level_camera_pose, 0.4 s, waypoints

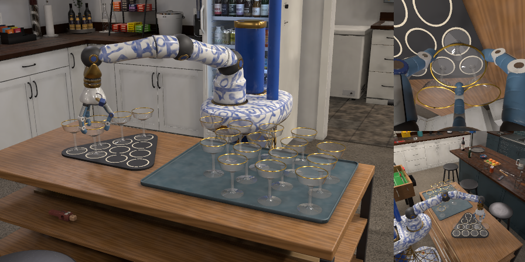R -380 516 1662, -7 100 3, -100 -7 -3, 76, tips 0 -47 146, 40 23 146, -39 23 147. Base. Camera 633, -1 31 95, 100 2 0
R405629666493600503400493497076t500500500i500500500m500500500 B500500500

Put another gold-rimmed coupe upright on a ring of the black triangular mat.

R405629665493600503400493497090t500493500i506503500m492504500
